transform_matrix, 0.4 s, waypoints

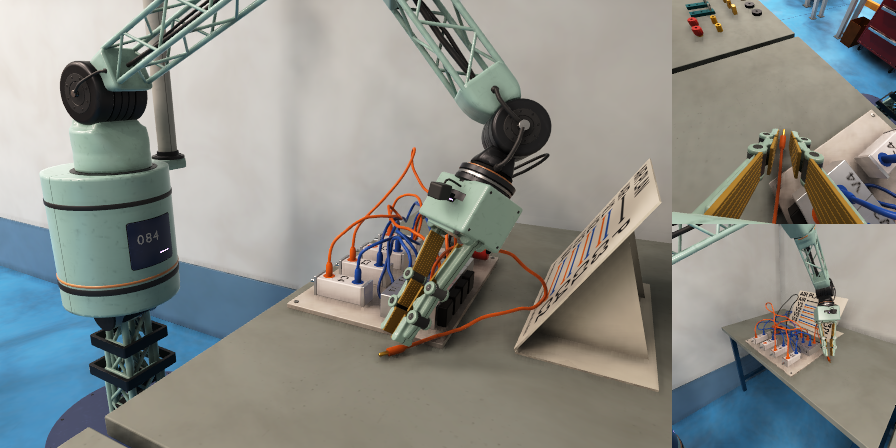R 837 -110 850, -33 -42 -85, -79 62 0, 22. Base. Camera 1077 -735 1208, -48 83 -29, 87 50 0
matrix: -0.525 -0.785 -0.329 0.837 -0.664 0.619 -0.419 -0.110 0.533 -0.002 -0.846 0.850; gripper: 0.022
base: 0.000 0.000 0.000

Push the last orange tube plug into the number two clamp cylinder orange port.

matrix: -0.526 -0.787 -0.324 0.837 -0.665 0.617 -0.421 -0.110 0.531 -0.006 -0.847 0.830
base: 0.000 0.000 -0.001
